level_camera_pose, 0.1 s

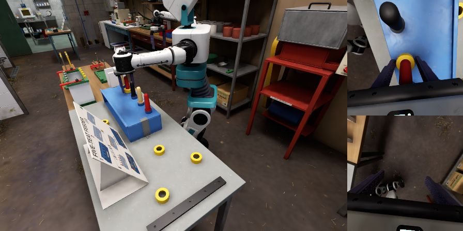R -150 367 1651, 0 100 0, 67 0 74, 128. L -339 517 1076, 0 100 0, -87 0 -50, 65. Base. Camera 643, -3 57 82, 100 4 0
R463592663500600500567500574128 L415629519500600500413500450065 B500500500

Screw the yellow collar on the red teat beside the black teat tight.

L415629519500600500423500437065
